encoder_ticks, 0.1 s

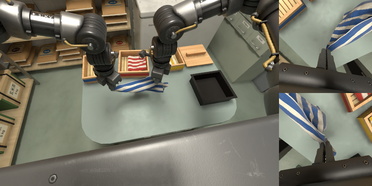R joints 101 22 -117 115 -66 0 119, 456 -162 162, 0 0 -100, 88 -47 0, 4. L joints 98 7 -111 105 -68 3 141, 457 59 162, 0 0 -100, -72 -69 0, 2. Torso joints 803. Camera 115 -12 681, 48 -9 -87, -18 -98 0
3199,2293,722,3354,1303,2052,3404,4,3166,2128,783,3246,1269,2082,3655,2,803

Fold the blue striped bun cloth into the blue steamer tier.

3171,2289,714,3344,1311,2026,3397,0,3143,2123,772,3237,1277,2058,3649,0,803
